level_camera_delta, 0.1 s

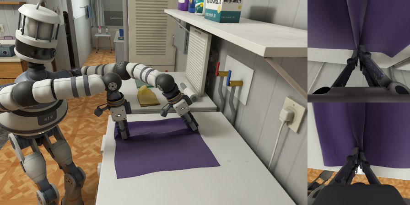R -105 497 719, 14 99 10, 20 7 -98, 3. L 180 490 781, 55 84 2, -16 9 98, 3. Camera 1375, 1 44 90, 100 -3 0

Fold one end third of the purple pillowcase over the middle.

R501501500500500500497 L501502501500500500501
